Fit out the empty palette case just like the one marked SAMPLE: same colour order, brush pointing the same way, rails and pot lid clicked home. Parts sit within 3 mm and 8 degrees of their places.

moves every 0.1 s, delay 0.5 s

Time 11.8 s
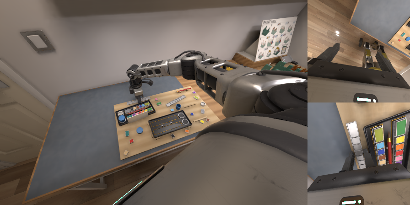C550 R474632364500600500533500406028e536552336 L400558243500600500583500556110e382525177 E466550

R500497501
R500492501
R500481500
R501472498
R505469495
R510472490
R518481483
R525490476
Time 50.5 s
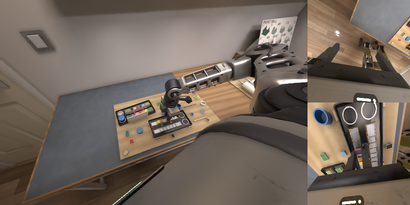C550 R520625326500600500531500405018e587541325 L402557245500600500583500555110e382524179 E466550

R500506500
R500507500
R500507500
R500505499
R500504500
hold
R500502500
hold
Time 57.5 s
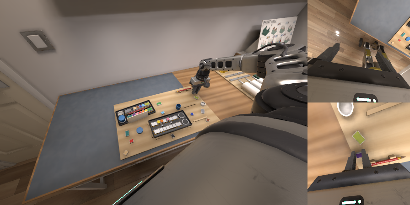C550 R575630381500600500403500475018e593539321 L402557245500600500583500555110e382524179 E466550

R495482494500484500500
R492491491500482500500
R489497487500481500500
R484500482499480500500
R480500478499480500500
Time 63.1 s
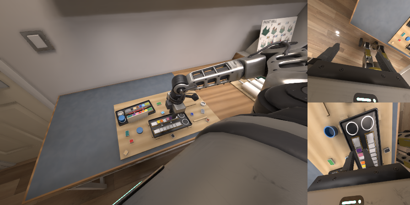C550 R527620328500600500519500402028e593538321 L402557244500600500583500555110e382524179 E466550

R465501478500520500500e463513517
R462501477500520500500e459514516
R461502476500519500500
R461503477500519500500
R461504476500520501500
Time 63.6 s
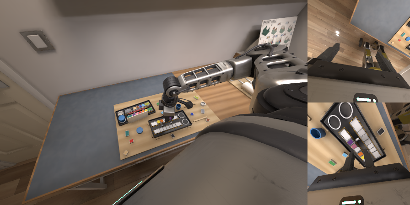C550 R515620322500600500483500401028e581543328 L402557245500600500583500555110e382524179 E466550

R463504477500520501500
R465505479500520500500
R469505482500520500500
R474504484500519501500
R480504487500519501500
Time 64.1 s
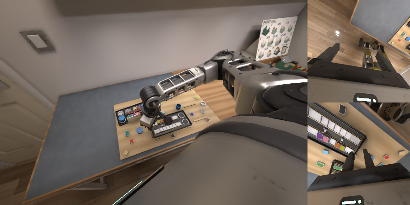C550 R494621309501600500449501414028e558553334 L402557245500600500583500555110e382524179 E466550

R484503490500519500500
R489503494500519500500
R494502496500517500500
R498501499500511500500e498501499
R499500499500505500500
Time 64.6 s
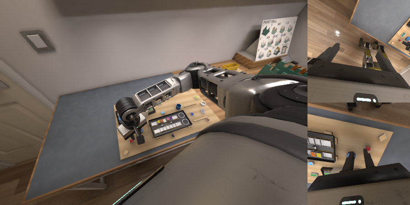C550 R478623299500600500421500438028e540561332 L402557245500600500583500555110e382524179 E466550

hold
R500500500
hold
hold
hold
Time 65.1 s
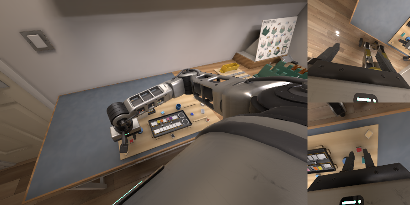C550 R473624297501600500407500463028e537564330 L402557245500600500583500555110e382524179 E466550

R500506500
R500511501500499501500
R500513501500498501500
R500511501
R500508500
R500505500
hold
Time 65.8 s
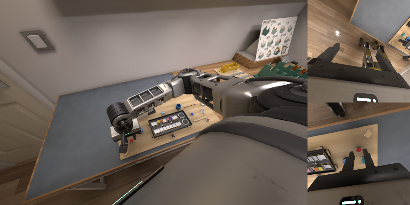C550 R473626297500600500407500463028e537565330 L402557244500600500583500555110e382524179 E466550

R500501500
R500500500500500500472
hold
hold
hold
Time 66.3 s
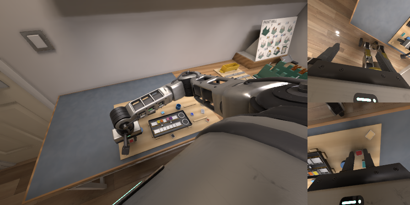C550 R473630297500600500408500462028e538566329 L402557245500600500583500555110e382524179 E466550

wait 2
R500496500
R500491500
R500483500500498500500
R501477500500494500500
R503479502500488499500
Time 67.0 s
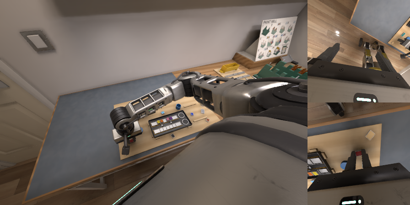C550 R473630297500600500408500462018e538566329 L402557245500600500583500555110e382524179 E466550

R505486503499484499500
R509493506500482500500
R512498509500481500500
R517500511500480500500
R521500513500480500500
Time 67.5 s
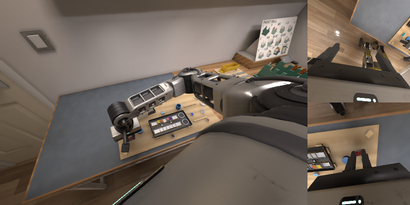C550 R474622297500600500412500453018e538562331 L402557244500600500583500555110e382524179 E466550

R525500517500481500500
R528501519500481500500
R532502521500481500500
R533502522500481499500e538482500
R533503522500481499500
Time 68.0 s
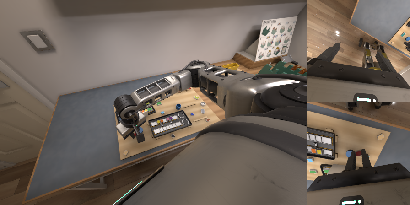C550 R482620302500600500434500425018e546557334 L402557245500600500583500555110e382524178 E466550

R533504522500480500500
R531505520500480500500
R528505519500481500500
R524505517500481500500
R521505514500480500500
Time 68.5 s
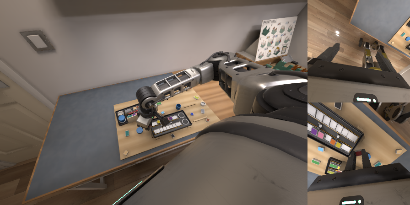C550 R498621313500600500464500407018e566549333 L402557245500600500583500555110e382524178 E466550

R516504510500480499500
R512503508500481499500
R508503505500482500500
R505502503500484500500
R502501502500489500500
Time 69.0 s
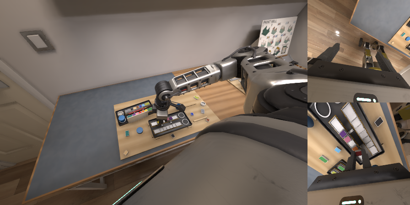C550 R513623323500600500501500400018e581544328 L402557245500600500583500555110e382524178 E466550

R501500501500495500500
hold
hold
hold
hold
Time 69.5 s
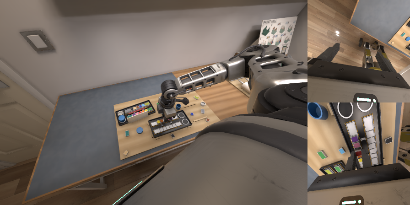C550 R517625325500600500530500405018e584542327 L402557245500600500583500555110e382524179 E466550

hold
R500504500
R499507500
R499508500
R500506500
R500505500
R500504500
hold
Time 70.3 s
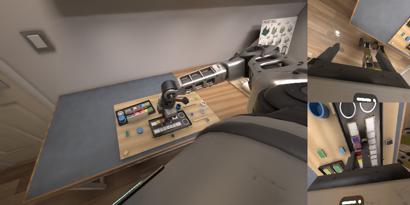C550 R517626325501600500531500405018e583543327 L402557245500600500583500555110e382524179 E466550

R500501500
R500501500
hold
hold
hold
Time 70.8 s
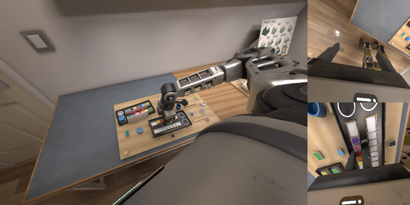C550 R517629325500600500531500405018e583544327 L402557245500600500583500555110e382524179 E466550

R500500500500500500510
R500500500500500500506
hold
hold
hold
hold
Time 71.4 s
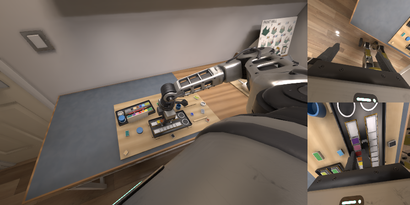C550 R517629325500600500531500405023e583544327 L402557245500600500583500555110e382524179 E466550

R500496500
R500491500
R500485502
R499482506500500500504
R496487515
R494495526500499500500e494494505
R491500536500498500500
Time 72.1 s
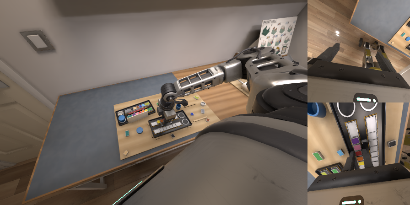C550 R517628325500600500531500405024e583543327 L402557245500600500583500555110e382524179 E466550

R490502543
R490503545500499500500
R490504542500498500500
R492504534
R495504524
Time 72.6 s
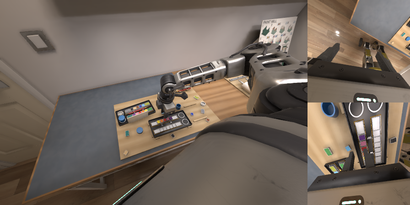C550 R515622334500600500532500405028e581541329 L402557245500600500583500555110e382524179 E466550

R498502513
R499501505
hold
hold
hold
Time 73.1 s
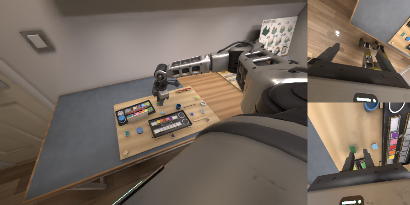C550 R511624355501600499535499406028e573542332 L402557245500600500583500555110e382524179 E466550

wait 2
R500506500
R500511500
R500513499
R500511500501501501500
R500509500
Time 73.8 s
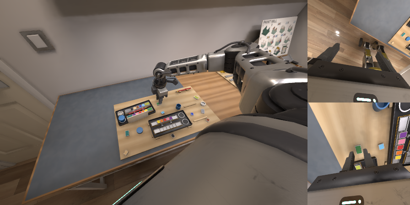C550 R510624357500600500535499406028e572542333 L402557245500600500583500555110e382524179 E466550

R500505500500500500500
hold
hold
R500500500
R500500500500500500472
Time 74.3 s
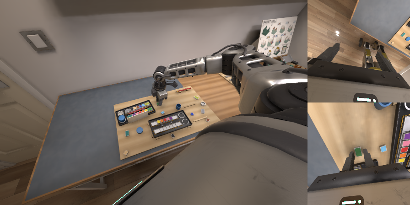C550 R510629357500600500534500406028e571545332 L402557244500600500583500555110e382524179 E466550

hold
hold
hold
hold
hold
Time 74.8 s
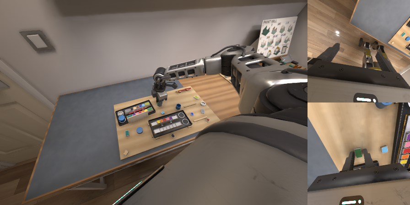C550 R510630357500600500534500406018e571545333 L402557245500600500583500555110e382524179 E466550

R500496500
R500491500
R500483499
R499477496
R497481488
R496489479
R494496469500501500500
R492500462e500499500
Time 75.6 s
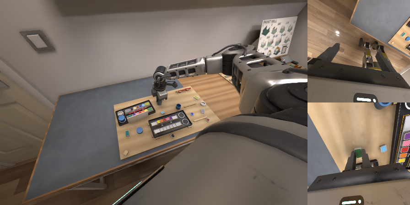C550 R510626357500600500534500406018e572543332 L402557245500600500583500555110e382524179 E466550

R491504457e496502501
R490505456500501500500e494504502
R492506457
R492506463499501500500
R494506471
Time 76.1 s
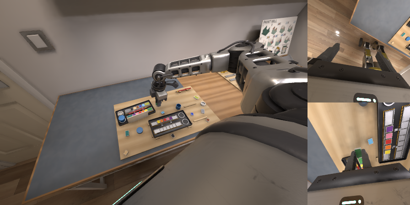C550 R508621344500600500533500406018e574541332 L402556245500600500583500555110e382524179 E466550

R496505480
R498502489
R499501496
hold
hold
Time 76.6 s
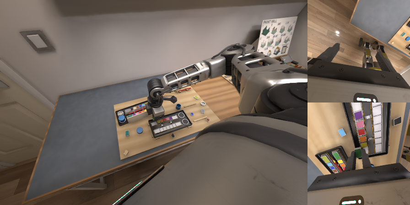C550 R503624323500600500532500405018e570545333 L402557245500600500583500555110e382524179 E466550

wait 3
R500503500
R500507500501501500500
R500508500
R500506500
R500505500
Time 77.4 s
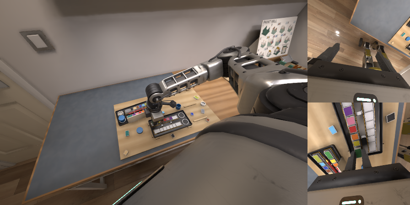C550 R502625320500600500532500405018e569546333 L402557245500600500583500555110e382524179 E466550

R500504500
R500503500
hold
hold
hold
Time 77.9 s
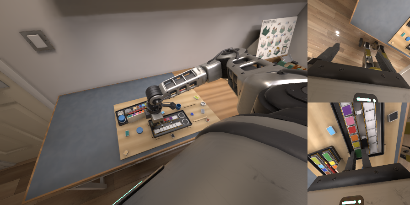C550 R502628320500600501531501405018e568548333 L402557245500600500583500555110e382524179 E466550

R500500500500500500510
R500500500500500500506
hold
hold
hold
hold
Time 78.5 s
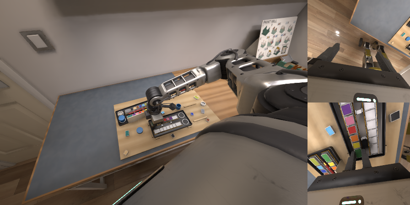C550 R502629320500600501531501405018e568548333 L402557245500600500583500555110e382524179 E466550

R500496500
R500491500
R500486500500503500500
R500484501500507500504
R501489502500512500500
R502496503499517500500
R503500505499519500500
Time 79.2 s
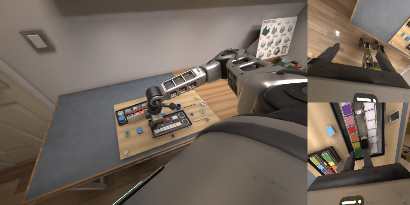C550 R502627320500600501531501405024e569547333 L402557245500600500583500555110e382524179 E466550

R504500507500519500500
R506500509500519500500
R508500512500520500500
R509501514500520500500
R510501515500519500500
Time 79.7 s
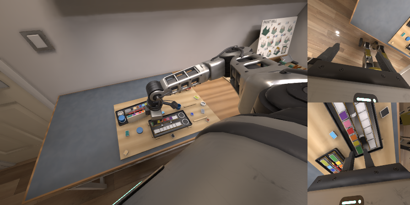C550 R503622322500600500507500400028e571546332 L402557245500600500583500555110e382524179 E466550

R510501516500519500500e509495497
R511501516500519500500e508495497
R510501516500519500500e508496497
R510502515500519500500
R509502514501520500500
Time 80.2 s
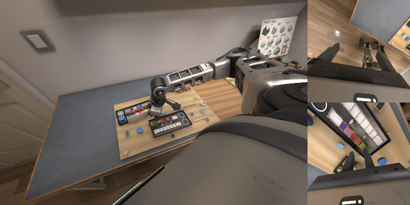C550 R507623328500600500471500404028e576545330 L402557245500600500583500555110e382524179 E466550

R508502511500520499500
R506502509500519500500
R504502507500519500500
R503501505500518500500
R502501503500517500500
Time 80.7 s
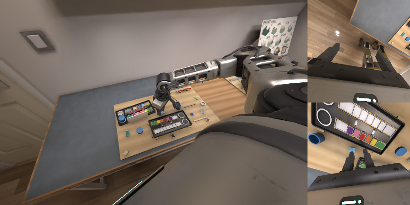C550 R513624336500600500438500421028e580544329 L402557245500600500583500555110e382524179 E466550

R501501501500512500500
R500500500500506500500
hold
hold
hold
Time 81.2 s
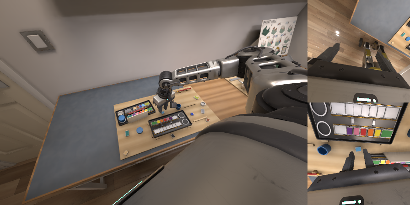C550 R515624340500600500415500447028e582544328 L402557245500600500583500555110e382524179 E466550

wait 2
R500506500
R500511501500501500500
R500513500
R500511500
R500508500
R500505500
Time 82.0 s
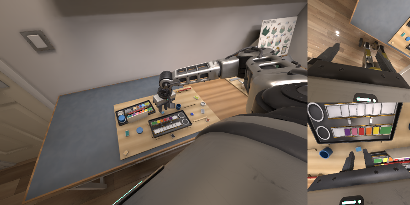C550 R515625340500600500412500452028e581545328 L402557245500600500583500555110e382524179 E466550

hold
R500501500
R500500500500500500472
R500500500
hold
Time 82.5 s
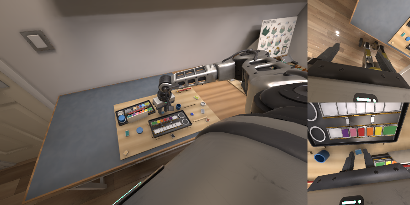C550 R515630340500600500412500453028e580547328 L402557245500600500583500555110e382524179 E466550

hold
hold
hold
R500496500
R500491500
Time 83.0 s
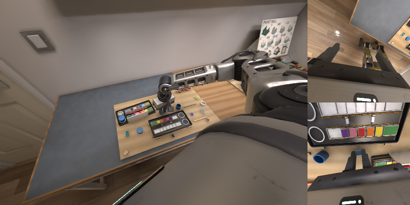C550 R515631340500600500412500453018e580547328 L402557245500600500583500555110e382524179 E466550

R500483500500497500500
R500479500500494500500
R500482498500488500500
R499490495500483500500
R499496493500481500500
R499500490500481500500e499497501
R499501487500481500500e499497501
R497500484500480500500
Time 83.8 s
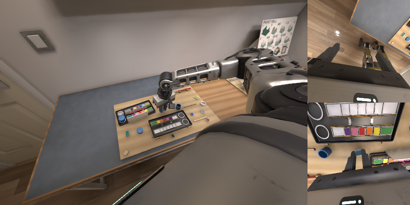C550 R515623340500600500415500447018e582544327 L402557244500600500583500555110e382524179 E466550

R497500480500480500500
R498501478500481500500
R498502476500481500500
R497502476500481500500
R497503477500481500500
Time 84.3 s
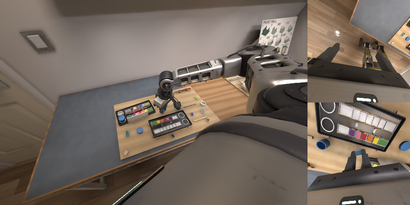C550 R512623334500600500440500420018e580544328 L400558243500600500583500556110e382525177 E466550

R497504478499481500500
R497504480499481500500
R498503483500480500500
R499503486500480500500
R499503490500481500500e494500503
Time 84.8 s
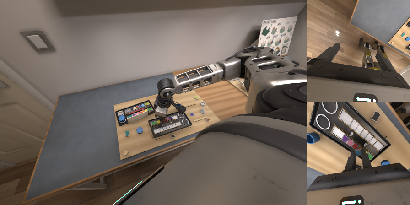C550 R510624322500600501473500404018e578546329 L400558243500600500583500556110e382525177 E466550

R499502493500482500500e494499503
R499501496500483500500e496499502
R499501498500487500500
R499501499500493500500
R500500500
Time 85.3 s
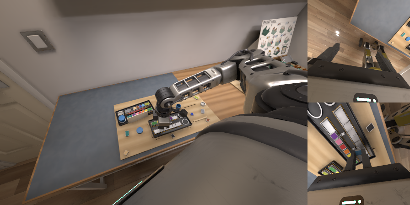C550 R509626312500600500510500400018e575548330 L400558243500600500583500556110e382525177 E466550

hold
R500500500500500500500
R500500500
hold
hold
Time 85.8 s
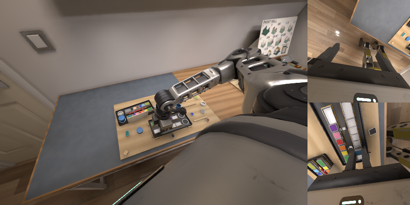C550 R511625311500600500531500405018e576546330 L402557245500600500583500555110e382524179 E466550

R500503500
R500507500
R500508499500499500500
R500506499
R500505500
R500504500
R500503500
